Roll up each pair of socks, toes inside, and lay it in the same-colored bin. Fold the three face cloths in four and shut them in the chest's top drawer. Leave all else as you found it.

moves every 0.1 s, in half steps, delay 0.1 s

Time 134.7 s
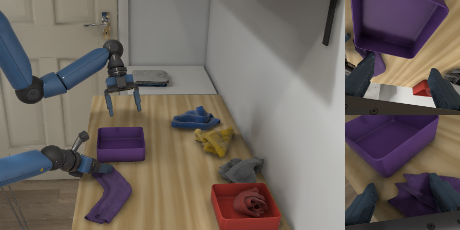C525 R448694568548553570584495446088e372641467 L468660601524585453595491531090e388636592

hold
hold
hold
hold
hold
R502502498500500498492
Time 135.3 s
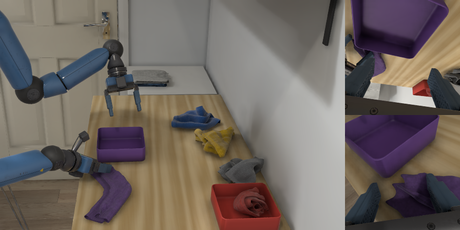C525 R449694568548553570584495446078e372641467 L468660601524585453595491531090e388636592

R504502496
R507500495500500500492
R509500495
R509500495498502500492
R507500495
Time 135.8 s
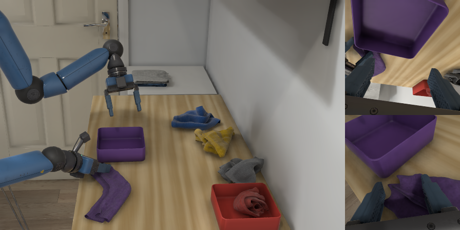C525 R450694567548552570584495446056e372641467 L468660601524585453595491531090e388636592

R504500496500500500493
R504500496
R506500497500500500490
R506500497500500500490
R506500497500500502492
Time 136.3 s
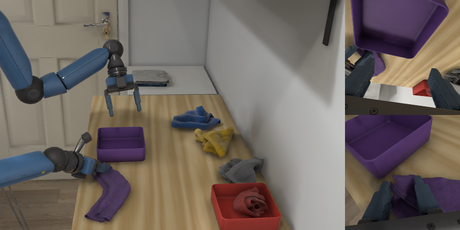C525 R452694566548552570584494446037e372641467 L468660601524585453595491531090e388636592

R507500495
R507500495500500500493
R506502497
R506502497500500500490
R507500495
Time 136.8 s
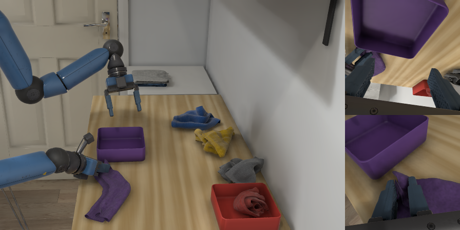C525 R453694565548553570584495446022e372641468 L468660601524585453595491531090e388636592

R506502497500500500495
R506502497
R506502497
R507502495
R507502495
